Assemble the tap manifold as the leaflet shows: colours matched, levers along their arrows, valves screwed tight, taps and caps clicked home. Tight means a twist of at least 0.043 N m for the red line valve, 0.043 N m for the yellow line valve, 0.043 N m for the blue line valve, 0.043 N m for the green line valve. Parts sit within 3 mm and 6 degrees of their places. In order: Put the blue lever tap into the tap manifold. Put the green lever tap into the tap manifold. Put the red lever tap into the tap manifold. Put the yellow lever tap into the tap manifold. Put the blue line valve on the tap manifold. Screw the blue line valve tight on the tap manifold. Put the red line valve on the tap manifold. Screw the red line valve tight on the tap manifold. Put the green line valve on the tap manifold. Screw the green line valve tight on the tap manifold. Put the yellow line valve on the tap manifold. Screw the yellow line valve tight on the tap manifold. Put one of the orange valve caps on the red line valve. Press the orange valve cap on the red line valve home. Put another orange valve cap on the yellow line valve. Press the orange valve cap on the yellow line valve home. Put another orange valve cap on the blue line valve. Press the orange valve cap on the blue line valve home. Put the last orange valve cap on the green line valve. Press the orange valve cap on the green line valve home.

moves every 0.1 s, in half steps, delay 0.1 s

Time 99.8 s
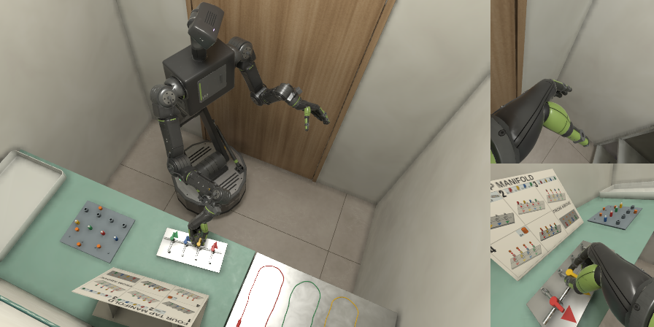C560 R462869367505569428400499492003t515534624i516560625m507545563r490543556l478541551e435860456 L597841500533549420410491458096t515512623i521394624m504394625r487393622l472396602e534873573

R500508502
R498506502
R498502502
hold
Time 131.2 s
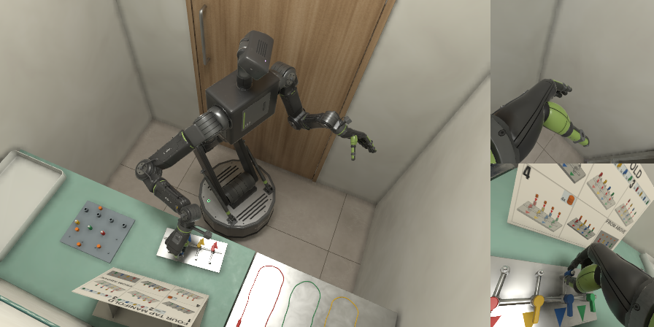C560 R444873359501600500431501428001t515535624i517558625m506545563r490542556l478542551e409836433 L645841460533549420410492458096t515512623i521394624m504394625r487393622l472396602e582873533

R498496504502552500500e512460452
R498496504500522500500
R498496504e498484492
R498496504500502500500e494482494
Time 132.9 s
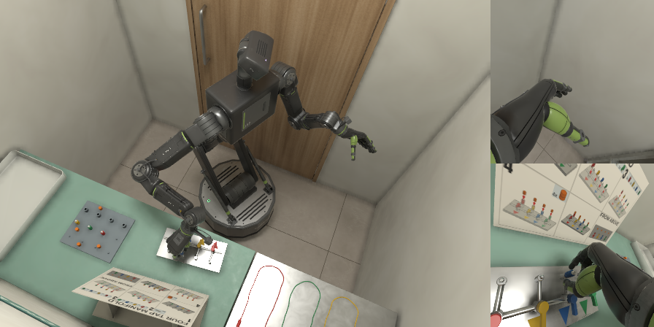C560 R444873358499600502433501426013t515526624i516566625m506544566r490541559l478541554e406828431 L645841460533549420410491458096t515512623i521394624m504394625r487393622l472396602e582873533

R500496502498408500500t500501500m500501504r500500504l500500502
R502496502500408498500m500501502r500500502l500500502
R502498502500408498500m500501502r500500502
R502498500498408498500
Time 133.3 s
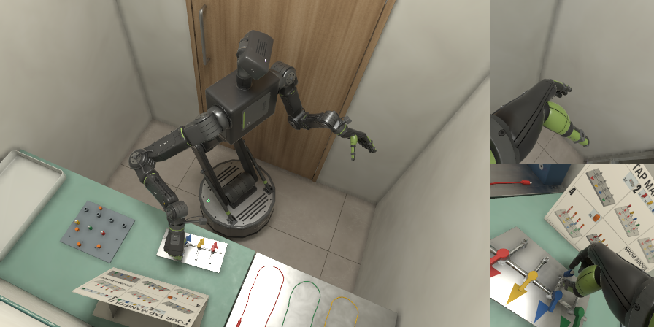C560 R443872359499600502486502401013t515526624i515567625m507543573r490540565l478540557e401831445 L645841460533549419410492458096t515512623i521394624m504394625r487393622l472396602e582873533

R502498500498410498500l501500501
R502498502500412498500
R502498502500412498500e515514468
R502496500500414498500l500499501e523522455
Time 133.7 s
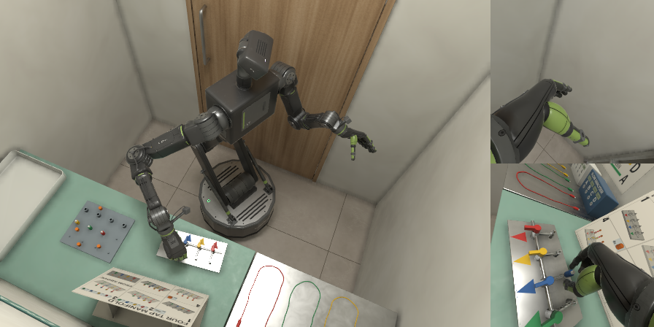C560 R443872358499600501551501414013t515527624i515567625m507544574r490540566l478540559e400827446 L645841460533549419410492458096t515512623i521394624m504394625r487393622l472396602e582873533

R502496502500418498500
R502496502500440500500
R502496502500470500500
R500498504500488500500
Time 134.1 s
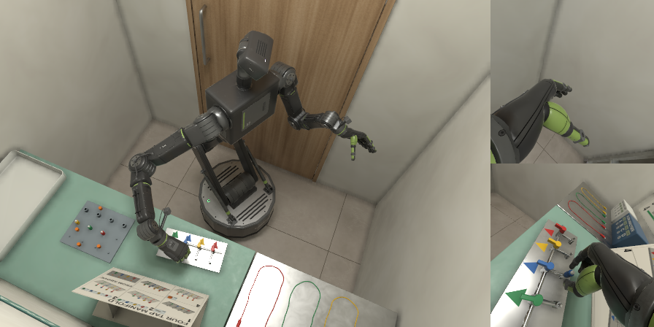C560 R444872358500600501592500461013t515527624i515567625m507544574r490540566l478539560e403828436 L645841460533549420410492458096t515512623i521394624m504394625r487393622l472396602e582874533

R500498504
hold
hold
Rt500504500i500498500
Rt500505500i500496500
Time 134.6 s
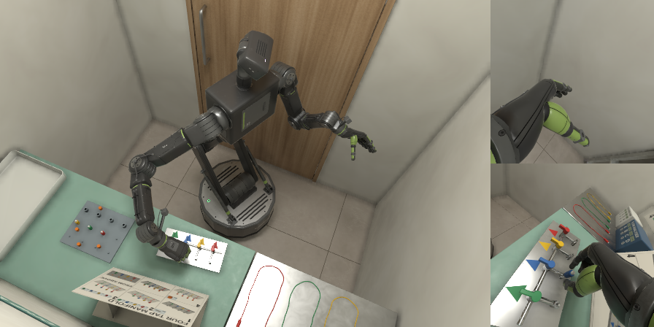C560 R444872358500600501594500466013t515527624i515567625m507544574r490540566l478539560e404828435 L645841460533549420410492458096t515512623i521394624m504394625r487393622l472396602e582874533

Rt500505500
Rt500504500i500496500
Rt500504500i500496500
Rt500504500i500496500
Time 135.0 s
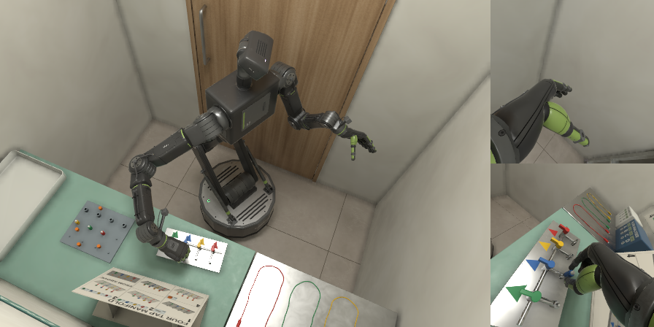C560 R444872358500600501594500466006t515532624i516563625m507544574r490540566l478539560e404828435 L645841460533549420410492458096t515512623i521394624m504394625r487393622l472396602e582874533

Rt500499500i500496500
Rt500502499i500499499
Rt500509497i501493497m500500498r500500498l501500499
Rt501516495i502487495m500500497r500500497l501500497
R500498502500502500500t502518494i503485495
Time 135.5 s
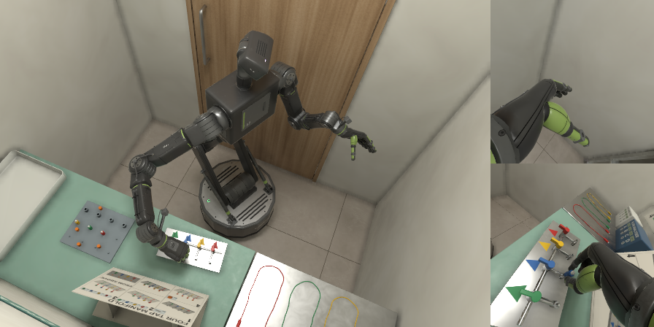C560 R444872358500600501594500466003t515534624i516560625m507544574r490540566l478539560e404828435 L645841460533549420410492458096t515512623i521394624m504394625r487393622l472396602e582874533

R500498502500534500500m500500497r500500497l501500497
R500500502500574500500t501515495i502487495m500500497r500500497l501501497
R500500504500594500500t502512496i501490496m500500497
R500500502500598500500t503514496i501488496m500500497r500500497l500500498e494524550
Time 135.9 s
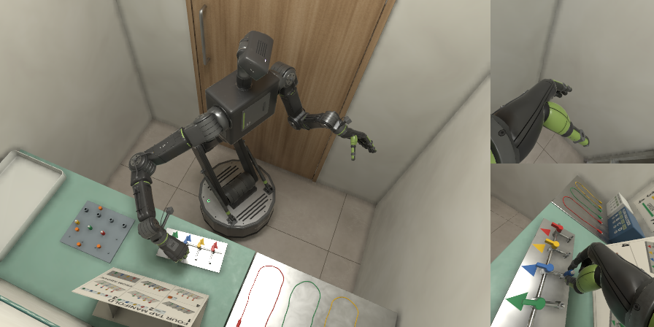C560 R443872358500600502582501443001t514535624i517559625m507544570r490540562l479539556e403830441 L645841460533549420410492458096t515512623i521394624m504394625r487393622l472396602e582873533

R500500502500598502500t503516495i502485495m500500497l500500498
R500500502500598502500m500500497r500501497l500500498
R500500502498598500500m500500497l500501498
R500500500498600500500m500500497r500501498
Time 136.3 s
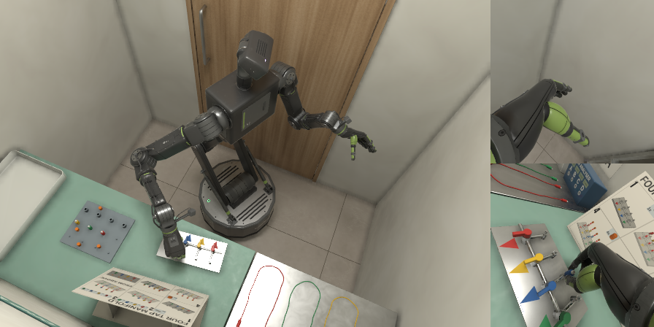C560 R444873359500600502523502403001t514536624i516559625m507544566r490540559l479540553e402835448 L645841460533549420410492458096t515512623i521394624m504394625r487393622l472396602e582873533

R498500500500602500500t503515494r500501498l500501499
R498498500500602502500m500501498l500501499
R498498502500598502500
R498498502500596500500t503516494r499502499
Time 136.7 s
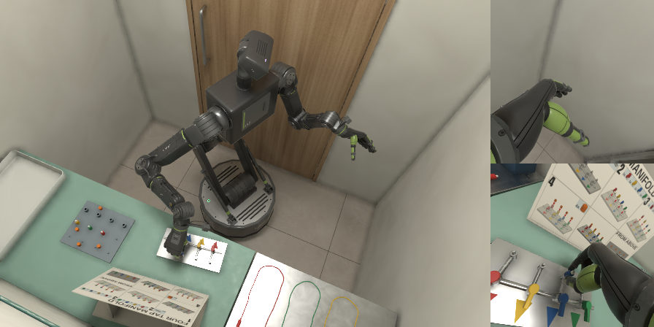C560 R444873359501600501452501412001t515535624i516559625m507544563r490541557l478541551e407838439 L645841460533549420410491458096t515512623i521394624m504394625r487393622l472396602e582873533

R498498502500572500500e532494441
R498498502502538502500
R498498502502514500500
hold
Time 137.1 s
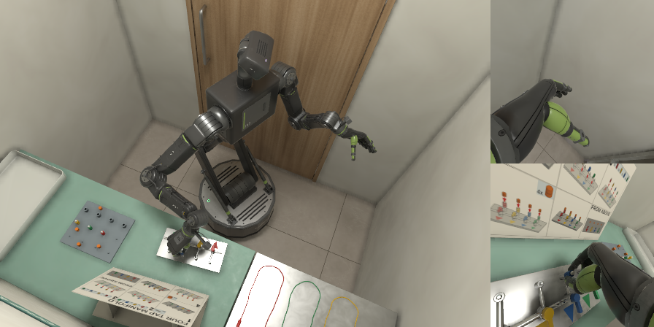C560 R443873358499600500415500448002t515534624i516557625m507545563r490543556l478541551e414838427 L645841460533549420410491458096t515512623i521394624m504394625r487393622l472396602e582873533

R498498504500500500500
R498498504500500500500
hold
hold
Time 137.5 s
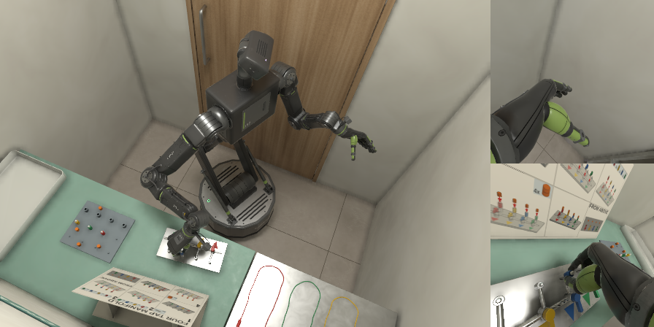C560 R443873359500600500413500450002t515534624i516557625m507545563r490543556l478541551e414838427 L645841460533549420410491458096t515512623i521394624m504394625r487393622l472396602e582873533

R500496502t502513496i502491497e496490496
R500494500502500502500t500504499i500497499e494482490
R500496500t500499500i500501500e494482492
R500498502500492500500t500497500i499503500e490482500
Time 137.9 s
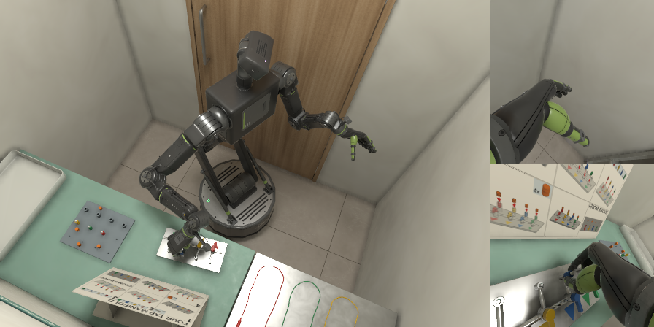C560 R443872358498600501413499450004t515533624i516558625m507545563r490543556l478541551e414836426 L645841460533549420410492458096t515512623i521394624m504394625r487393622l472396602e582874533

R502498502500460498500t500495500i499506500m500500501
R502498502502424498500t500495499i499507500m500500502r500499502l501498503
R502498504502408500500t500496500m500499507r500498506l501498505
R500498506500406500500m500499504r500499504l500499504
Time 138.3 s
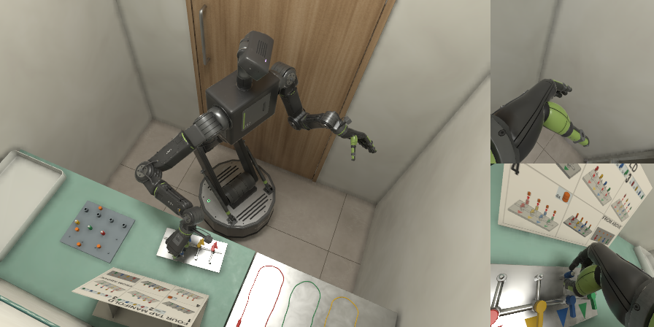C560 R443873358499600502437501422012t515528624i515564625m507545564r490542557l479540552e409835431 L645841460533549419410492458096t515512623i521394624m504394625r487393622l472396602e582874533

R500496504498404498500m499499507r500499507l500500502
R500496502498404498500t500501500i500501500m499500505l500500502
R502498502498406498500t500501500m499500505r500498503
R502498502500406498500m500500502r500500502
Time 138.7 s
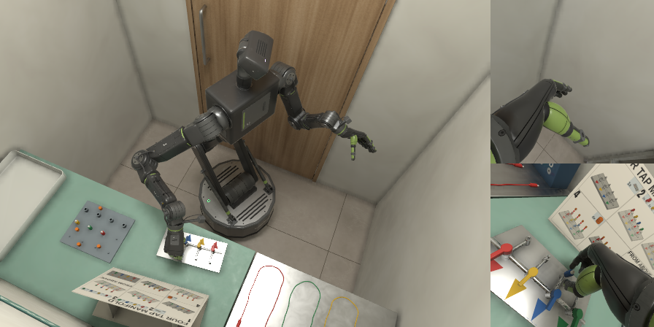C560 R443873359499600502503502400014t515527624i515567625m506543572r490541565l478539556e403835445 L645841460533549419410492458096t515512623i521394624m504394625r487393622l472396602e582874533

R500498502500406498500m500500502r500500501l501500502
R502496500500406498500
R502496500500404498500
R502496500500404498500l500500501
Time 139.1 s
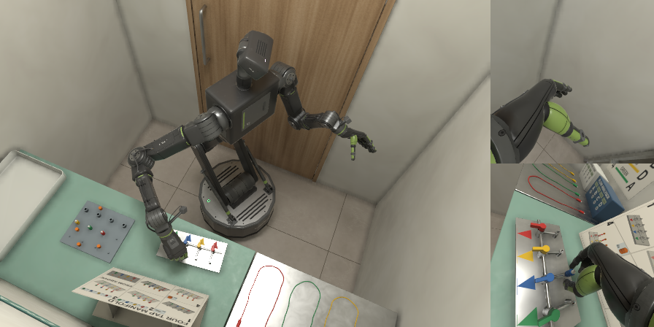C560 R443873359499600502566502425014t515527624i515567625m506543574r490540566l479539558e401830446 L645841460533549419410492458096t515512623i521394624m504394625r487393622l472396602e582874533

R502498502500410498500
R502496502498420498500
R500496502498446498500
R500496502500474500500
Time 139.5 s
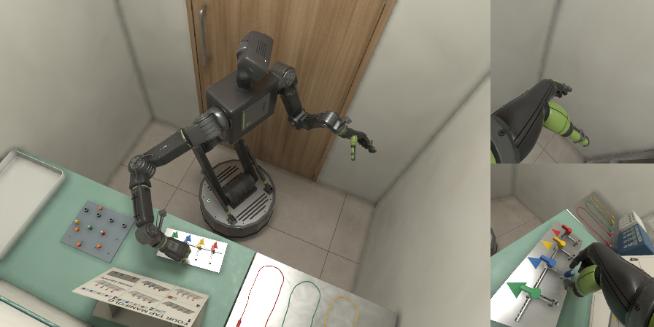C560 R443872358500600501597500477014t515527624i515567625m506543574r490540566l478539559e404826434 L645841460533549420410492458096t515512623i521394624m504394625r487393622l472396602e582874533

hold
R502498504500498500500
hold
R500498502
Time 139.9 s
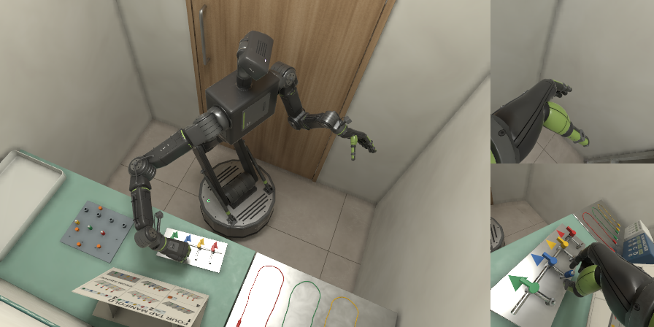C560 R443873358500600501599500483014t515527624i515567625m506543574r490540566l478539559e405825431 L645841460533549420410491458096t515512623i521394624m504394625r487393622l472396602e582874533

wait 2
Rt500505500i500497500
hold
Rt500505500i500497500
Rt500504500i500497500
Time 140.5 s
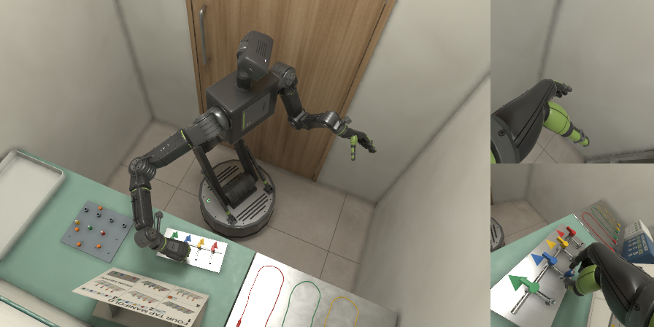C560 R443873358500600501599500483009t515530624i515566625m506543574r490540566l478539559e405825431 L645841460533549420410492458096t515512623i521394624m504394625r487393622l472396602e582874533

Rt500504500i500497500
Rt500504500i500496500
Rt500499500i500496500
Rt500499500i500496501
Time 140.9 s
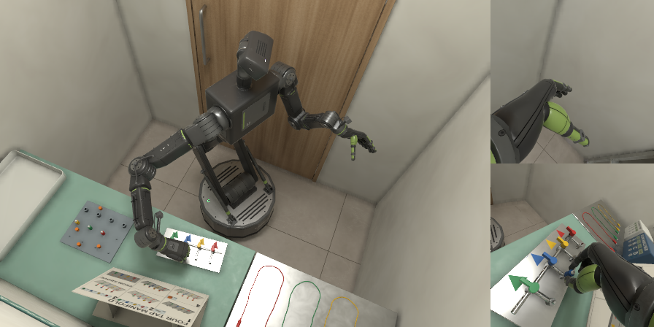C560 R443873358500600501599500483004t515534625i515563625m506543574r490540566l478539559e405825431 L645841460533549420410492458096t515512623i521394624m504394625r487393622l472396602e582874533

Rt500501499i500499500
Rt501509498i501495498m500500499r500500499
Rt501515495i502489495m500500497r500500497l501500498
Rt502518494i503485494
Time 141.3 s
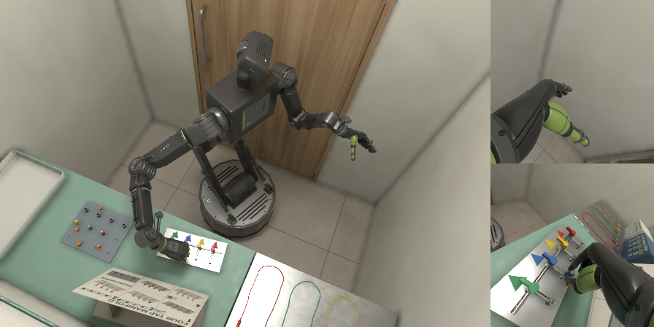C560 R443873358500600501599500483002t515535624i516560625m506544574r490540566l478539559e405825431 L645841460533549420410492458096t515512623i521394624m504394625r487393622l472396602e582874533

R502496502500506500500m500500497r500500497l501500497
R502498502500540500500m500500497r500500497
R502498502500578500500m500500497l501500498e482522559
R500498502500596500500m500500497r500500497l500500498
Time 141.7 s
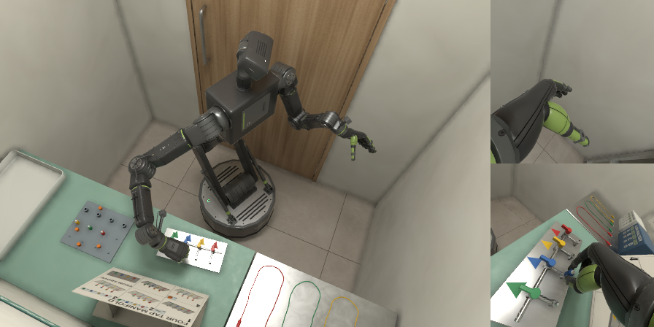C560 R443873358500600501593500464001t515536624i517559625m506544570r490540562l479539556e404827434 L645841460533549419410492458096t515512623i521394624m504394625r487393622l472396602e582874533

R500498502498598500500e488524560
R500498500498594502500m500500497r500501497l500500498
R500498500500594500500
R500498500500594500500m500500497r500501498l500501498
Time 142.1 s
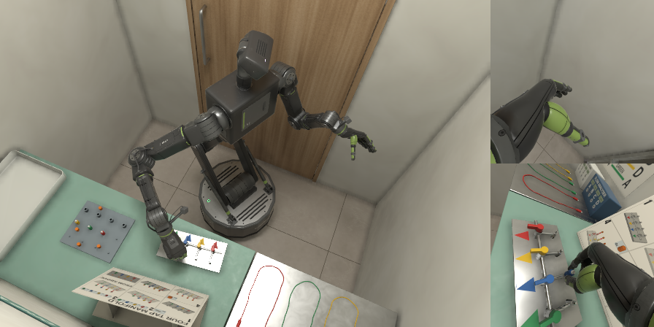C560 R443873358500600501548501412001t515536624i517559625m506544566r490541559l479540553e401831446 L645841460533549420410491458096t515512623i521394624m504394625r487393622l472396602e582874533

R500498500498596500500
R500498500498598500500m500501498r500501498
R500498500500600500500
R500498500500600502500t503517494i501486495m500501498r500501499l500501499
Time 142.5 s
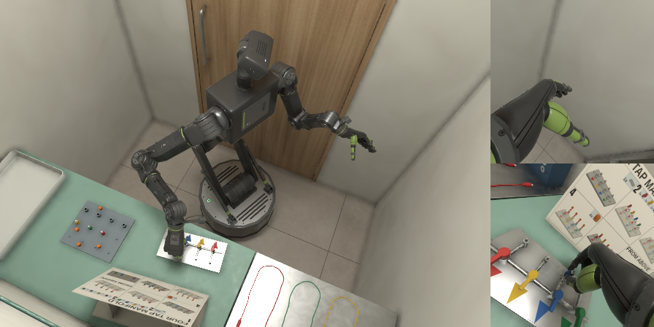C560 R444873359501600501479501402001t515536624i517559625m506545564r490542557l478540552e403835445 L645841460533549420410492458096t515512623i521394624m504394625r487393622l472396602e582874533

R498498500500602502500
R498496500500600502500
R498496500500594502500e539480419
R496496500500570502500e524466437
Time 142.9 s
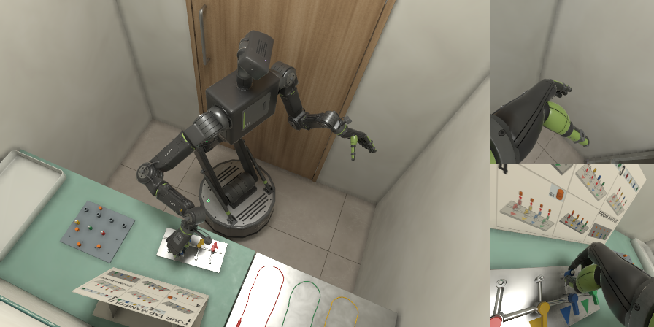C560 R444873359500600500419500441002t515536624i516559625m506545562r490542556l478541551e410836431 L645841460533549420410492458096t515512623i521394624m504394625r487393622l472396602e582874533

R496496500502538502500e509468462
R496496502502516500500e501478482
hold
Re496486496
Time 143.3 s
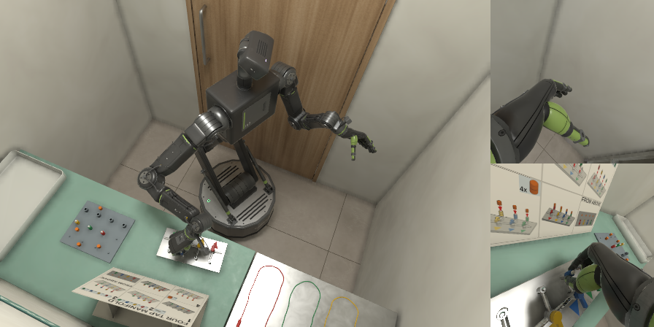C560 R444873359499600500407499464002t515535624i516559625m506545562r490542556l478541551e413831422 L645841460533549420410491458096t515512623i521394624m504394625r487393622l472396602e582874533

hold
hold
Ri502488496r499501499
R498494500t502508498i501494498r500501500e498486494
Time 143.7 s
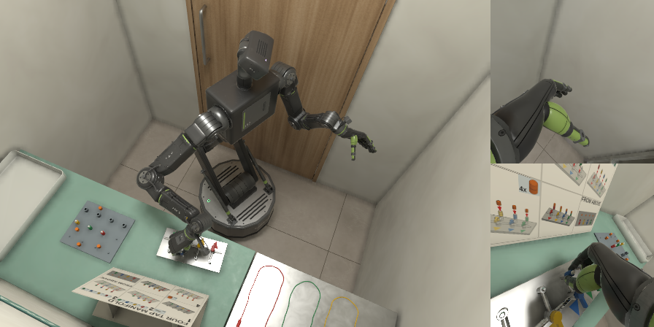C560 R444873359499600500407499464002t515535624i516558625m506545562r490542556l478541551e413829421 L645841460533549420410491458096t515512623i521394624m504394625r487393622l472396602e582873533

R498492500504500502500t500499500i500501500r500499500e498480490
R498494502t500497500i500502500r500499500e496478492
R498496502502494500500t500496500i499504500e492482500
R500498502500462498500t500494499i499507500m500499503r500499502l500499502
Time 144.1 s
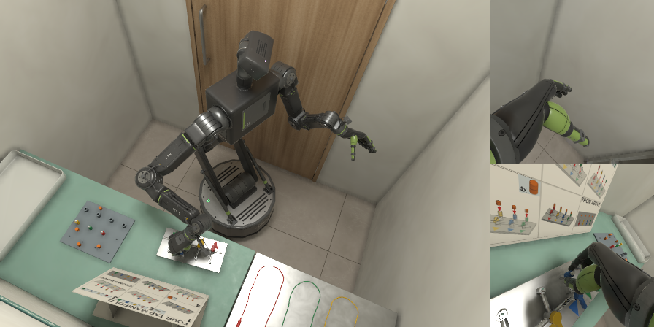C560 R443873358499600501407499464006t515532625i516560625m506545562r490542556l478541551e413826420 L645841460533549420410492458096t515512623i521394624m504394625r487393622l472396602e582873533

R502500504502428498500t501494499i500505500m500499504r500499506l500499503
R500498506500410500500t501497500i500503500m500499508l501497504
R500496504500404500500m500500505l501499505
R500498502500402500500r500500502
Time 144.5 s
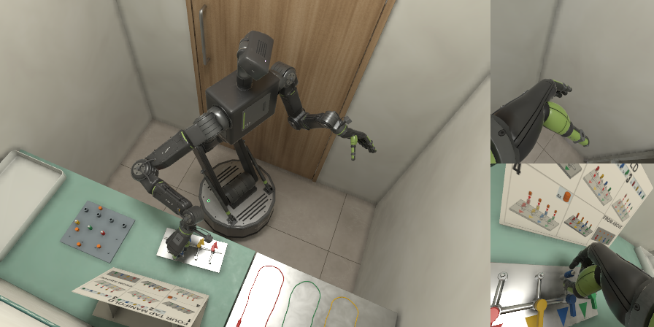C560 R444873358499600502438501422014t515526624i515566625m506544568r490541561l478539555e407828430 L645841460533549419410492458096t515512623i521394624m504394625r487393622l472396602e582874533

R500498502500402500500m500500502r500500502l500501503
R500498502498404498500m500500502r500500502l500500502
R502498502498404498500m500500502r500500502
R502498502500408498500m500500502r500500502
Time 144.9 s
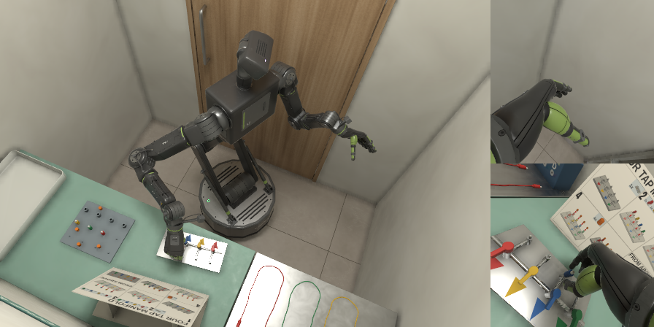C560 R443873359499600501506501400013t515527624i515566625m506544571r490541564l478539559e401831445 L645841460533549419410492458096t515512623i521394624m504394625r487393622l472396602e582873533

R502498502500410498500m500500502l501500501
R502498500500410498500m500500502
R502498500500410498500m500500502e515510464
R502496500500410498500e524516451
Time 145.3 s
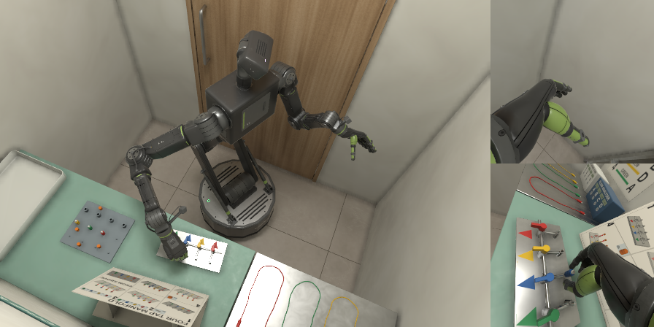C560 R443873359499600501560501420013t515527624i515566625m507544573r490541565l479539560e399827446 L645841460533549419410492458096t515512623i521394624m504394625r487393622l472396602e582873533

R502496500500410498500
R502496502500422500500
R502498502500454500500
R500498504500480500500
